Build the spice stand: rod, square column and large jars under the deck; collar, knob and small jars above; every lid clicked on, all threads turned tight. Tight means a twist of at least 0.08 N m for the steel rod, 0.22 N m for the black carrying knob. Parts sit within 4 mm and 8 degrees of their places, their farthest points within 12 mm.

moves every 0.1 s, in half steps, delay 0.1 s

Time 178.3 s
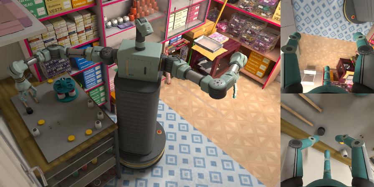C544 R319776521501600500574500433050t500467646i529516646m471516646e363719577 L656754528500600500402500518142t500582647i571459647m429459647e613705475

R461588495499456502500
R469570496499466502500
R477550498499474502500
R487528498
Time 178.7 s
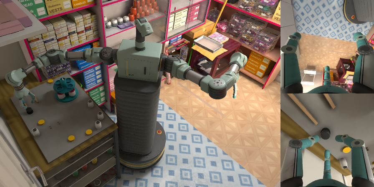C544 R312790520501600500588500452050t500467646i529516646m471516646e363724570 L656754528500600500402500518142t500582647i571459647m429459647e613705475

R496512500
hold
hold
hold
hold
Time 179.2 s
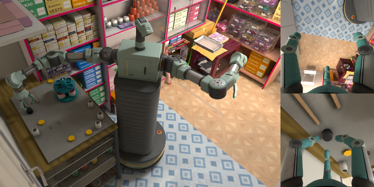C544 R311793520500600500590500456050t500467646i529516646m471516646e363726567 L656754528500600500402500518142t500582647i571459647m429459647e613705475

hold
R501516503
R501532503
R503546504
R502546501
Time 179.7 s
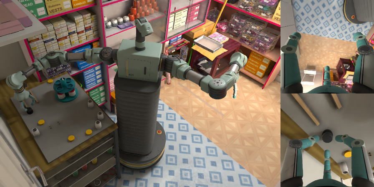C544 R311796520500600500590500456050t500467646i529516646m471516646e363727567 L656754528500600500402500518142t500582647i571459647m429459647e613705475

R501540503
R501534503
R503522504
hold
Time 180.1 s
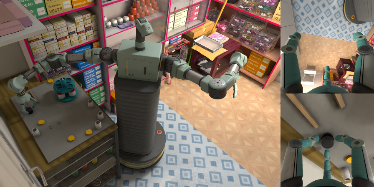C544 R311803520500600500590500456050t500467646i529516646m471516646e363729566 L656754528500600500402500518142t500582647i571459647m429459647e613705475

hold
R502498501
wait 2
Rt500508500i494497500m507496500
Rt500511500i490495500m510494500
